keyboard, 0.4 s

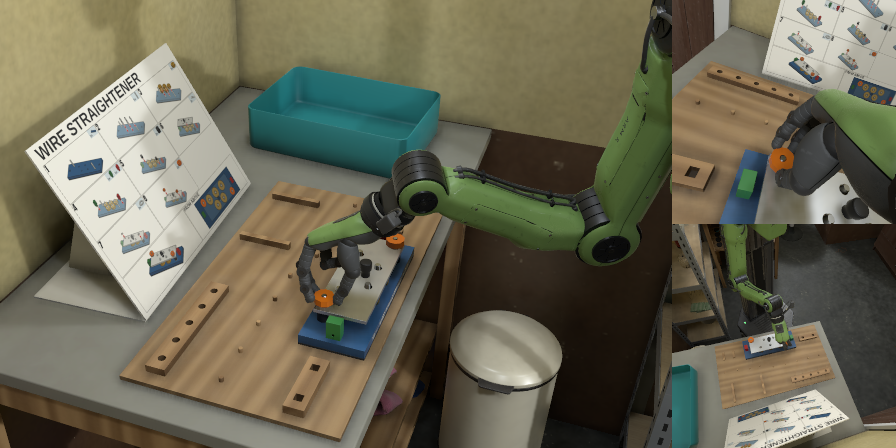R -2 737 927, -12 97 -23, -88 0 48, 20, tips 7 29 123, 26 63 126, 4 65 125, -10 43 56. Base. Camera 808, 1 55 83, 100 -2 0

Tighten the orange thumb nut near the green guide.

> d1 r6 z21 thumb 4 -14 0 index -1 15 -1 middle 0 13 0 ring 0 -1 3
